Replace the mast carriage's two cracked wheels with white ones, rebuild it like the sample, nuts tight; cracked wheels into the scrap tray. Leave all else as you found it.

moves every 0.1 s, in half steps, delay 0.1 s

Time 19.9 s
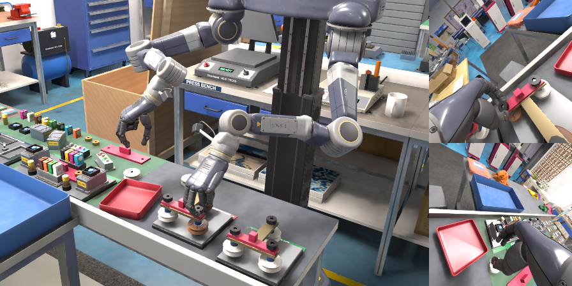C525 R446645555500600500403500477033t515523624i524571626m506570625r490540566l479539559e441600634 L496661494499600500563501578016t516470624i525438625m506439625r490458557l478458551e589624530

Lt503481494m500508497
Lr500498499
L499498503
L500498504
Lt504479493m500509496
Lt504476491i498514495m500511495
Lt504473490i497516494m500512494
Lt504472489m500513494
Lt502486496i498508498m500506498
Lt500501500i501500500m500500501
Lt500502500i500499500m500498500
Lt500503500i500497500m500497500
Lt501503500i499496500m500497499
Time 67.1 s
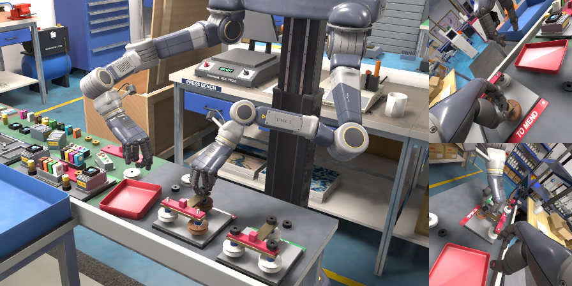C525 R452646524500600500584500446056t515500626i519596627m505546595r490540566l478540559e445592609 L498663521500600500577500564016t515469625i523437625m506439625r490458556l478458551e596630534

Ri495514496m501495475
Rt500492498m500498490
Rm500500495
hold
L501498502500500500500
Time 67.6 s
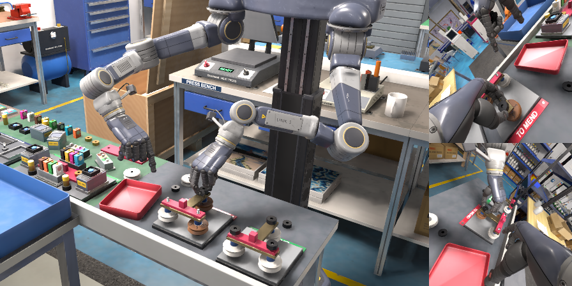C525 R452646524500600500584500446072t515488623i515605624m506544575r490540566l478540559e445592609 L498663521500600500577500564016t515469624i523437625m506439625r490457556l478458551e596630534

hold
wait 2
R517494494t500509502i500489502 Lt502478493i499511497m500509497
R531492485t500516502i500482502 Lt500494498i500503499m500503499
R532496483t500515501 Lt500501500i500499500m500499500
R525504487t500511500i500489500 Lt500502500i499498500m500498500
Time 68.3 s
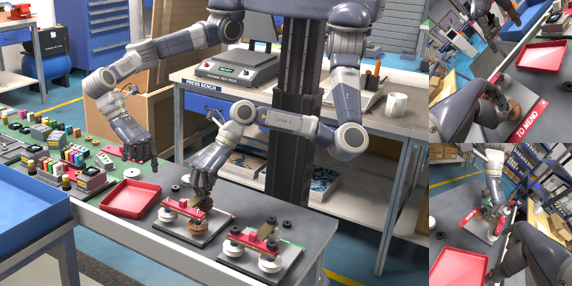C525 R456645521500600500584500446054t515499625i515592626m506544575r490540566l478540559e446592607 L498663521499600500577500564018t515470624i524436626m506438626r490457556l478458551e596630534

R515504493t500509499i500490499 Lt500503500i499497500m500497500
Rt500511500i500489500 Lt500504500i500495500m500495500
R501498502t500512500i500488500 Lt500506500i500494500m500492500r500502503l500501501
Rt500511500i500488500 Lt500504500i501496500m500494500r500502506l501502505
Rt500509500i500495500 Lr500501505l500502504
